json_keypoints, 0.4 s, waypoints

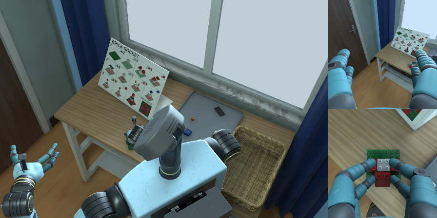R 525 -96 71, 53 -18 -83, -31 -95 0, 22, tips 19 -19 131, 19 19 131, -19 21 131, -19 -21 132. L 346 341 512, 87 -40 -27, -43 -90 -6, 112, tips 19 66 131, 19 -66 131, -19 -66 131, -19 66 131. Base. Camera -402 297 1467, 55 -33 -76, -51 -86 0
{"right": {"points": [461.1, -74.9, 170.0, 531.7, -76.1, 70.7, 518.8, -115.7, 70.8], "thumb": [18.6, -19.1, 130.7], "index": [18.6, 18.8, 130.8], "middle": [-18.6, 21.2, 131.5], "ring": [-18.6, -21.1, 131.6]}, "left": {"points": [241.4, 389.5, 544.3, 317.9, 282.0, 508.1, 374.8, 400.5, 515.6], "thumb": [18.6, 66.1, 131.0], "index": [18.6, -66.1, 131.0], "middle": [-18.6, -66.1, 131.0], "ring": [-18.6, 66.1, 131.0]}, "base": [0.0, 0.0, 0.000]}

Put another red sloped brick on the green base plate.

{"right": {"points": [461.4, -77.1, 168.4, 531.8, -78.4, 69.1, 519.1, -117.8, 69.2], "index": [18.6, 19.0, 130.8], "middle": [-18.6, 1.2, 124.5], "ring": [-18.6, 0.0, 124.6]}, "left": {"points": [241.2, 389.2, 544.4, 317.7, 281.6, 508.2, 374.6, 400.2, 515.8]}, "base": [0.2, 0.1, 0.000]}
